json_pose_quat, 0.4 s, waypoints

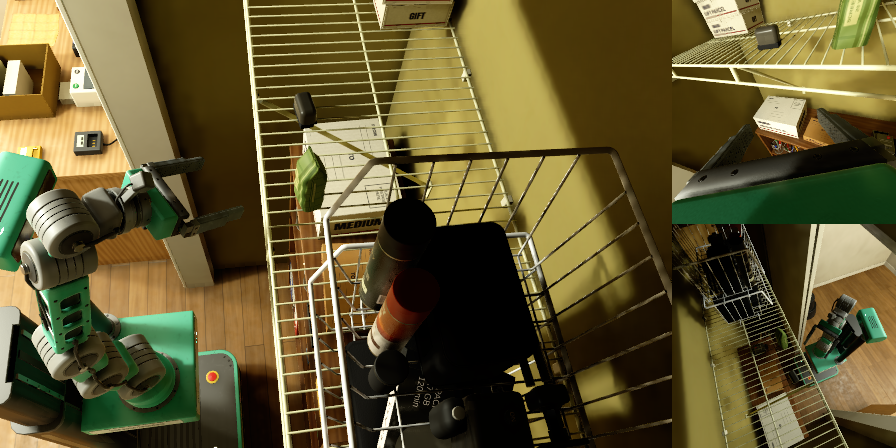R 317 153 1587, 75 44 -49, 51 -86 0, 110. Camera 385 -350 2413, 14 44 -89, 99 -14 8
{"arm": {"position": [0.317, 0.153, 1.587], "rotation": [0.133, -0.832, -0.228, -0.488], "gripper": 0.110}}

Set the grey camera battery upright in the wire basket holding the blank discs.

{"arm": {"position": [0.317, 0.153, 1.682]}}
